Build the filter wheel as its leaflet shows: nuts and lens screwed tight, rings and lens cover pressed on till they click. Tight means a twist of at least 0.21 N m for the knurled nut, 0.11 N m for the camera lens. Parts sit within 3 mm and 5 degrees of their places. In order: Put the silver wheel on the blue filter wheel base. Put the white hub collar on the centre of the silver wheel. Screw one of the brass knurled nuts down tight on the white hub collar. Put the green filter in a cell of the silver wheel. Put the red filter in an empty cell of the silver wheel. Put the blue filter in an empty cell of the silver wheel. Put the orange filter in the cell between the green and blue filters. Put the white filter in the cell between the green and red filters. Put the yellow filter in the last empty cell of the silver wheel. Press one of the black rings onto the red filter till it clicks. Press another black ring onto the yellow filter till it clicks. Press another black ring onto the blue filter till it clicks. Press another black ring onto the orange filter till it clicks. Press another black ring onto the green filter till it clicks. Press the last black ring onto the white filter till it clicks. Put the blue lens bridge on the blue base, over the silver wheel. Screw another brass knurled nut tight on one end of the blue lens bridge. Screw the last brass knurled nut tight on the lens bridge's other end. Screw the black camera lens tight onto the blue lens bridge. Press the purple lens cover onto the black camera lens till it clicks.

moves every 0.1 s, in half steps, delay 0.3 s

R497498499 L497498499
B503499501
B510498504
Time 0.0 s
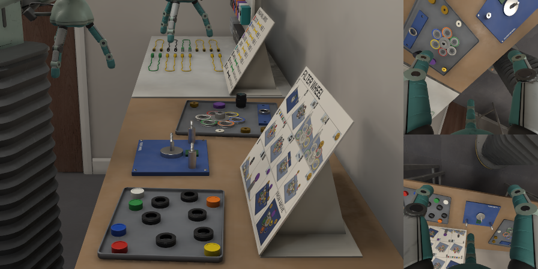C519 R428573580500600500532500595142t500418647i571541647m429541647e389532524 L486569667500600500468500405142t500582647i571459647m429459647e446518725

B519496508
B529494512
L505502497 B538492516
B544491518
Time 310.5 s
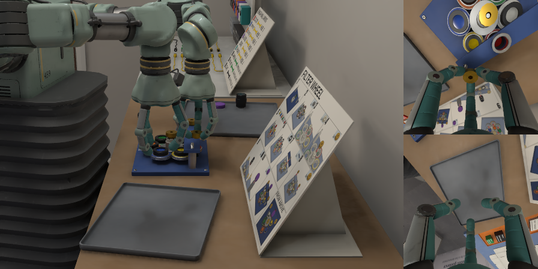C519 R478602530500600500554500416046t500469646i527516647m473515646e419537492 L497616586500600501504499600024t500519647i518490646m483490647e489554656

hold
hold
hold
L498500505
L498504505
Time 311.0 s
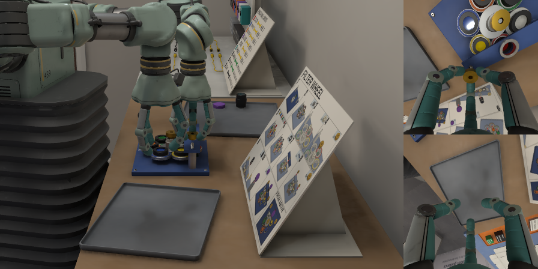C519 R478602530500600500554500416046t500469646i527516647m473515646e419537492 L496616586500600501500499600024t500519647i518490646m483490647e489554656

L498510505497500499500
L498512505
L499512503
L499510503500500500500
L499510503
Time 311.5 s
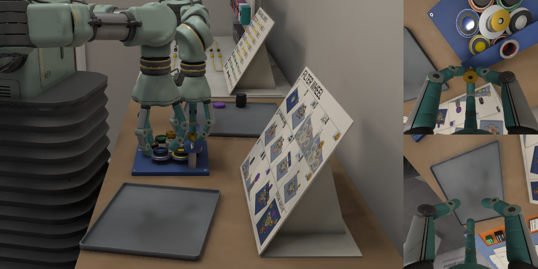C519 R478602530500600500554500416046t500469646i527516647m473515646e419537492 L496618586500600500500500600024t500519647i518490646m483490647e489555657

L497510504
L497512504
L497510504
L499506503
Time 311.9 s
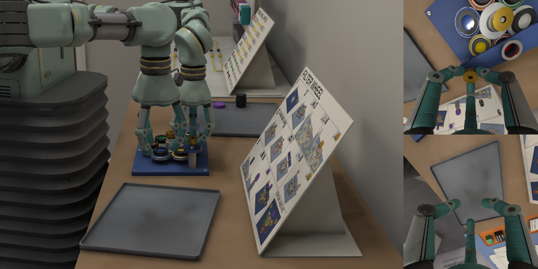C519 R478602530500600500554500416046t500469646i527516647m473515646e419537492 L496620586500600500500500600024t500519647i518490646m483490647e489557656

L499496503
hold
hold
hold
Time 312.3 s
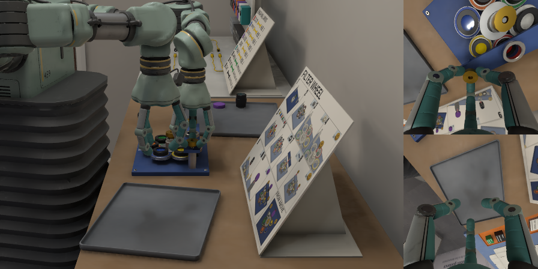C519 R478602530500600500554500416046t500469646i527516647m473515646e419537492 L495621586500600500500500600024t500519647i518490646m483490647e489557657

Lt500487494i485507493m514510492
hold
L499498503500510500500t500486493i483509491m516511490
L499498503500552500500t500485493i482510491m518512489
L499498503500596500500i481510490
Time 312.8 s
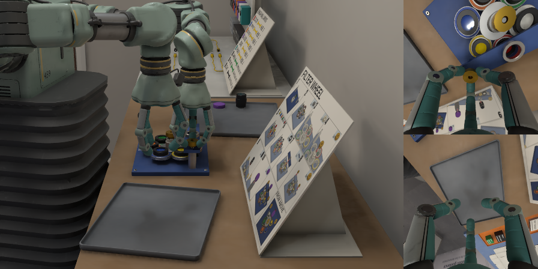C519 R478602530500600500554500416046t500469646i527516647m473515646e419537492 L495621586500600500500500600024t500519647i518490646m483490647e489557656

L501498502499630498500t500485493m519512489
L501498502499642498500i482511490
L501498502500648500500
L501498502500648500500
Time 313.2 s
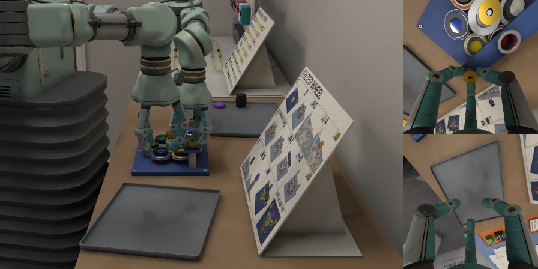C519 R478602530500600500554500416046t500469646i527516647m473515646e419537492 L496621586500600500550500586023t500519646i517489646m483491646e489555656

L501498502500648500500
L501498502500648500500
L501498502499648498500
L500498500499648498500
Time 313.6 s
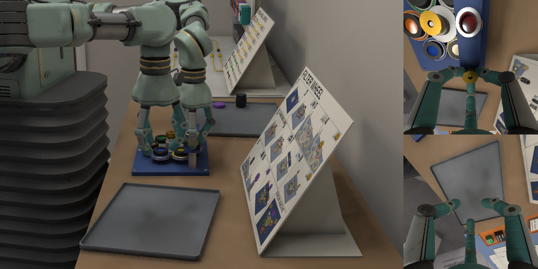C519 R478602530500600500554500416046t500469646i527516647m473515646e419537492 L496621586500600500598500520023t500519646i517489646m483490646e488551656

L500498500499650498500
L498498501500650500500
L498498501500650500500i483513490m520511488
L498498501500648500500
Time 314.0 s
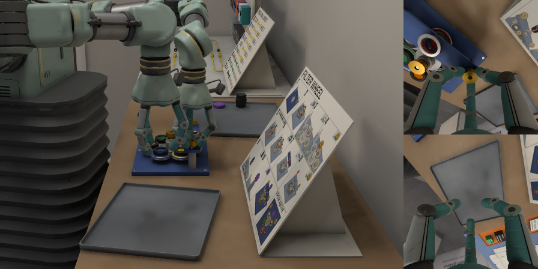C519 R478602530500600500554500416046t500469646i527516647m473515646e419537492 L496621586500600500586500449023t500518646i517489646m482490647e488548655

L498498501499648498500
L499498503499648498500
L499498503499648498500
L499498503500648500500
